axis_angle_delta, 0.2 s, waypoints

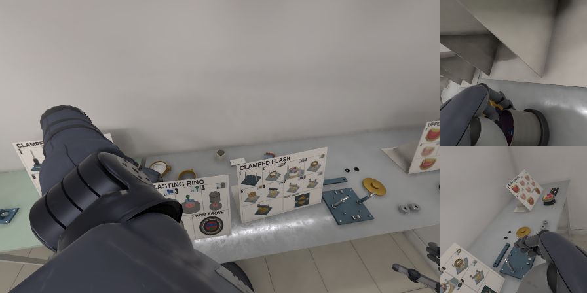R 431 -253 361, 41 73 -55, 86 -51 -2, 96, tips 15 -12 123, 21 106 124, 4 106 125, -13 107 122, -28 104 102. L 190 549 40, 34 5 -94, -17 99 -1, 32, tips 13 -15 124, 17 -78 126, 7 -45 63, -10 -43 56, -22 -42 51. Base. Head 41 49. Camera 109 53 787, 50 43 -75, 66 -75 0

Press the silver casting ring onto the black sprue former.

right position: 0.0 -0.1 0.0; rotation: 0.96 -0.29 0.01 0.1
left position: 0.0 -0.1 0.2; rotation: 0.93 -0.18 0.33 0.1; gripper: 1.7; thumb: 0.4 -3.7 -1.0; index: 0.2 3.5 -1.1; middle: 0.0 0.0 0.0; ring: 0.0 0.0 0.0; little: 0.1 0.1 0.1
base: 0.0 0.0 0.0
head: -0.1 0.0
